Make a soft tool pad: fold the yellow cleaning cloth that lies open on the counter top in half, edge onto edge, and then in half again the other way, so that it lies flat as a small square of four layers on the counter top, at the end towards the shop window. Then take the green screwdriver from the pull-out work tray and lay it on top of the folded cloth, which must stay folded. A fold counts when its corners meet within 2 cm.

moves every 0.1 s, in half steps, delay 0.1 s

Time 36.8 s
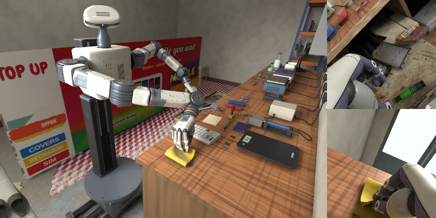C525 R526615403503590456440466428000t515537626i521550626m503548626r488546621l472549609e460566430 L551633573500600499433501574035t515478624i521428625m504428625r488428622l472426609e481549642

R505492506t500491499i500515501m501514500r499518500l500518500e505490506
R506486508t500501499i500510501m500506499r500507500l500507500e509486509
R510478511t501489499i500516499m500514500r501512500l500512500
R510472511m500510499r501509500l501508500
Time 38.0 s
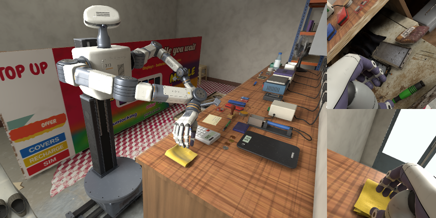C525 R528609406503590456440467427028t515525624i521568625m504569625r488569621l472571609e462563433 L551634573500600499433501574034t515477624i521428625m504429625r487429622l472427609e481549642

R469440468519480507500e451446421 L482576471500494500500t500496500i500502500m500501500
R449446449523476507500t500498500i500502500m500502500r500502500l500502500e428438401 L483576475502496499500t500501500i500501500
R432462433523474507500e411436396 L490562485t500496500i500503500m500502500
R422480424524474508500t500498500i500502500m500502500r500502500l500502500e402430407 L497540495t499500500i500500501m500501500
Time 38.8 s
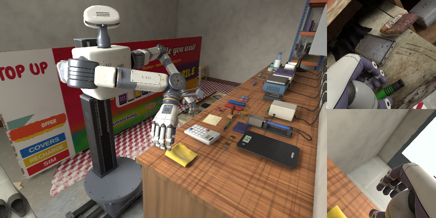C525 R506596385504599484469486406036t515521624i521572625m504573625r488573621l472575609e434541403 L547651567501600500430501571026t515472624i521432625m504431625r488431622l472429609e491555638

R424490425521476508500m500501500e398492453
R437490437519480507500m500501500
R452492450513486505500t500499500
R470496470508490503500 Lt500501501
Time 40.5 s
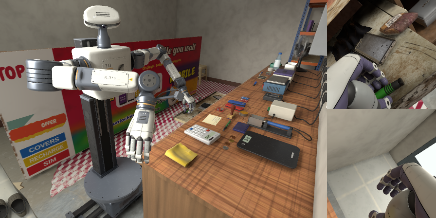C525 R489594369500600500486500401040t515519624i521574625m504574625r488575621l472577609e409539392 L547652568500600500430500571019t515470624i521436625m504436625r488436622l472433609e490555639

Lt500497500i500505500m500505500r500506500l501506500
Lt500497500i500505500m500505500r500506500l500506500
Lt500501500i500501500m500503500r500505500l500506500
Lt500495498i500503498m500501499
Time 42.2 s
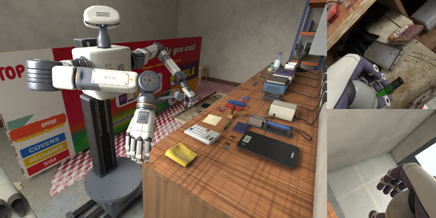C525 R489594369500600500486500401040t515519624i521574625m504574625r488575621l472577609e409539392 L547640568501600500430500571012t516468624i521441626m504441625r487445622l472445610e485551640

L495430425500508500500
L493426417500510500500e530516488
L489426408498510501500e541520483
L488430406498510501500e552520475
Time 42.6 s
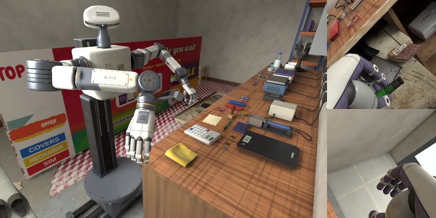C525 R489594369500600500486500401040t515519624i521574625m504574625r488575621l472577609e409539392 L546631558501600500433500574012t516468624i521441626m504441625r487445622l472445609e489552639

L487436402500510500500
L487442398500512500500
L484450392500514500500
L483456391500514500500
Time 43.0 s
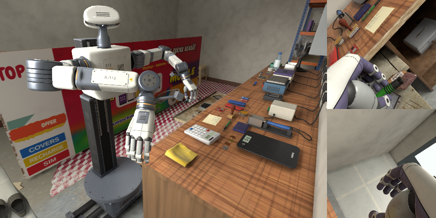C525 R489594369500600500486500401040t515519624i521574625m504574625r488575621l472577609e409539392 L544616537501600500439500579012t516468624i521441626m504441625r487445622l472445609e501555633

L480464388500514500500
L480472388498514501500
L478480384498516501500t498486496i499509497m501502499r501503499
L476484385500516500500e580502398
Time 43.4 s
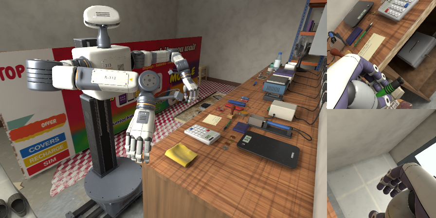C525 R489594369500600500486500401040t515519624i521574625m504574625r488575621l472577609e409539392 L540609515500600500447500585012t516468624i521441626m504441625r487445622l472445610e518558619

L475488383499514498500e572500390
L476488385499514498500e562498388
L476490385498514501500e553496384
L477488387500514500500e543494386
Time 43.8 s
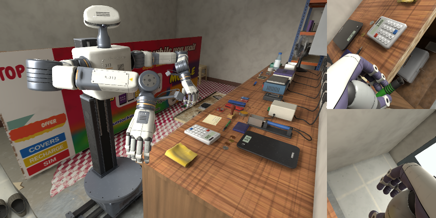C525 R489594369500600500486500401040t515519624i521574625m504574625r488575621l472577609e409539392 L535606492500600500456501590012t515468624i521441626m505441625r488445622l472445609e533558597

L476490385500514500500
L473488384498514501500
L473490384498514501500
L474490386497514499500
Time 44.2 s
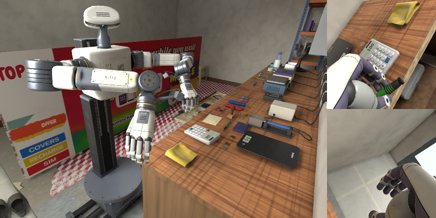C525 R489594369500600500486500401040t515519624i521574625m504574625r488575621l472577609e409539392 L530604470500600500464500593012t515468624i521441626m505441625r488445622l472445609e540557574

L476492385499514498500
L476496385499516498500e494494385
L476500385500514500500
L477502387498512501500
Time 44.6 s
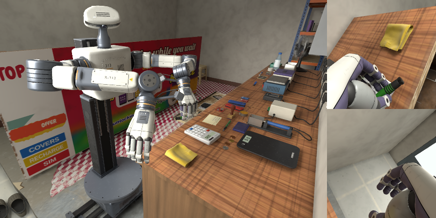C525 R489594369500600500486500401040t515519624i521574625m504574625r488575621l472577609e409539392 L525602447500600500474500597012t515468624i521441626m505441625r488445622l472445609e541557551

L479506390497510499500
L480512394497508499500
L482516398499508498500e462506401
L482518402500508500500e457506405
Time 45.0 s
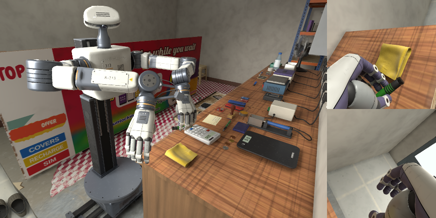C525 R489594369500600500486500401040t515519624i521574625m504574625r488575621l472577609e409540392 L521604425500600499481501598012t515468624i521441626m505441625r488445622l472445610e536558531

L485520408500506500500e453506412
L485524414497506499500
L489532434497504499500
L493544457
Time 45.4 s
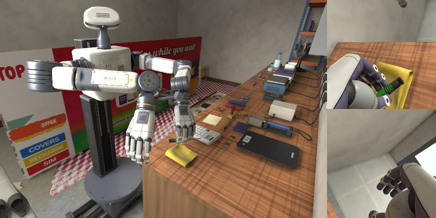C525 R489594369500600500486500401040t515519624i521574625m504574625r488575621l472577609e409540392 L518607407500600500486500599012t515468624i521441626m505441625r488445622l472445610e526560513

L498544481
L501538493
L502522499
L501510502500502500500
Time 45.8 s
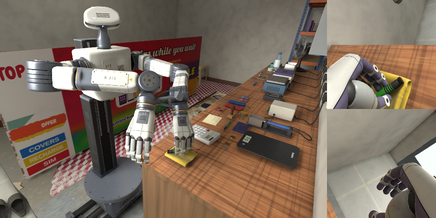C525 R489594369500600500486500401040t515519624i521574625m504574625r488575621l472577609e409540392 L517615401500600499487501599012t515468624i521441626m505441625r488445622l472445610e522565508

Lt501485496m500504499r500502499
hold
hold
L500498500t501487496i500508498m500503499r500501499
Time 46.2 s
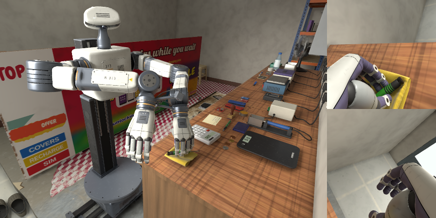C525 R489594369500600500486500401040t515519624i521574625m504574625r488575621l472577609e409540392 L517616401500600499488501599012t516467625i521441626m504441625r488445622l472445610e522566508

Lt500493498i500503499m500500499r500497500l500496500
Lt499500500i500498500m500497500r500495500l500494500
Lt499502500i500496500m500496500r500495500l500494500
Li500497499m500497500r500494500l500493500
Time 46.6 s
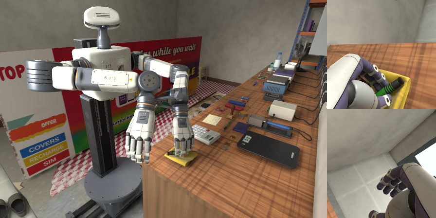C525 R489594369500600500486500401040t515519624i521574625m504574625r488575621l472577609e409540392 L517616401500600499488501599013t516468625i521439626m504439625r488442622l472441609e522566508

Lt499502500
Lt500501500r500497500
hold
L500498500t500503500i500497501m500497500r500496500l500496500
L500496500
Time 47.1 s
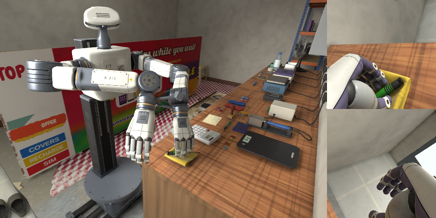C525 R489594369500600500486500401040t515519624i521574625m504574625r488575621l472577609e409540392 L517616401500600499488501599019t515470625i521436625m504436625r488436622l472435610e522565508

L500482500t500505500i500496500m500495500r500495500l500495500
L500464500m500497500
L502444513t500504500i500497500m500497500r500497500l500497500
L503430534
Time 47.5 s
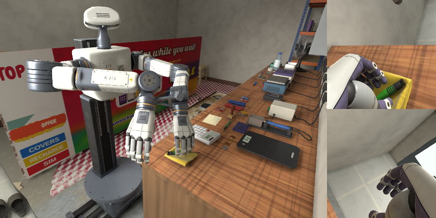C525 R489594369500600500486500401040t515519624i521574625m504574625r488575621l472577609e409540392 L517614401500600499488501599026t515474625i521433625m504432625r488432622l472430610e522564508

L504430560t500503500i500497500m500497500r500497500l500497500
Re500500500 L504444582m500498500r500498500e546466573
L505458595t500502500i500497500m500497500r500497500l500497500
L506464601
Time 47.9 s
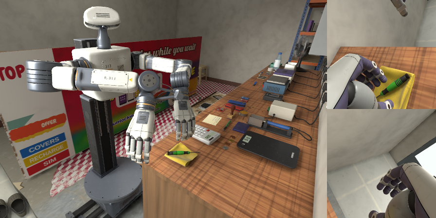C525 R489594369500600500486500401040t515519624i521574625m504574625r488575621l472577609e409540392 L517600411500600499488501599033t515477625i521429625m504429625r487428622l472427610e529558517

L506466601t500502500i500498500m500498500r500498500l500498500
L505466599
L505470589t500502500i500498500m500499500r500499500l500498500
L502478570m500499500e516484566
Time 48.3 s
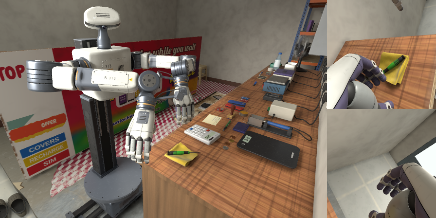C525 R489594369500600500486500401040t515519624i521574625m504574625r488575621l472577609e409540392 L518593431500600498488502599037t515479625i521427625m504427625r487426622l472424610e537554535

L500486542
L500494518
hold
hold
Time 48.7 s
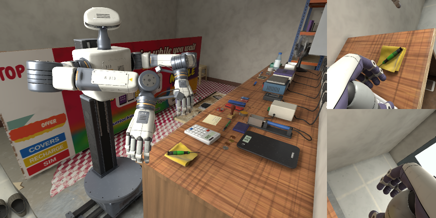C525 R489594369500600500486500401040t515519624i521574625m504574625r488575621l472577609e409540392 L519590440500600499488501599040t514480625i521426625m504426625r487426622l472423610e539552544

hold
hold
hold
hold
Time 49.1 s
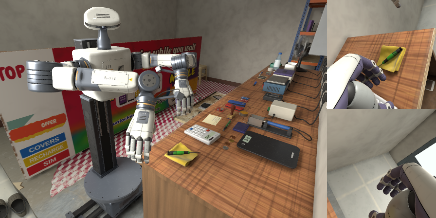C525 R489594369500600500486500401040t515519624i521574625m504574625r488575621l472577609e409540392 L519590441500600499488501599040t514480625i521426626m504426625r487426622l472423610e539552544

hold
hold
hold
hold
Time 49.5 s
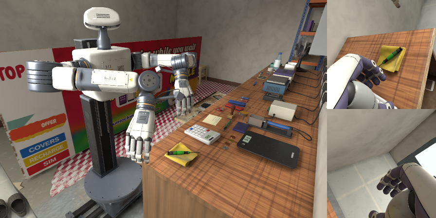C525 R489594369500600500486500401040t515519624i521574625m504574625r488575621l472577609e409540392 L519590440500600499488501599040t514480625i521426626m504426625r487426622l472423610e539552544

done
